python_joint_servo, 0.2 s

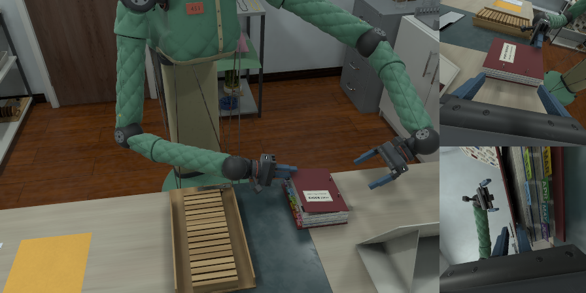R joints 14 18 -36 98 86 -36 25, 713 97 84, 34 93 -15, -4 -15 -99, 17. L joints 58 44 -71 66 129 -79 82, 856 283 127, -23 -81 -54, -96 27 0, 110. Torso joints 779. Base. Camera 1575 -504 1012, -74 28 -62, 38 92 -3
right.servo_j([0.252, 0.317, -0.636, 1.707, 1.507, -0.631, 0.443])
right.gripper.move(0.017)
left.servo_j([1.011, 0.759, -1.233, 1.155, 2.249, -1.374, 1.434])
left.gripper.move(0.110)
torso.move(0.779)
base.move(0.000, 0.000, 0.000)

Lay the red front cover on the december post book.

right.servo_j([0.252, 0.318, -0.637, 1.709, 1.506, -0.631, 0.447])
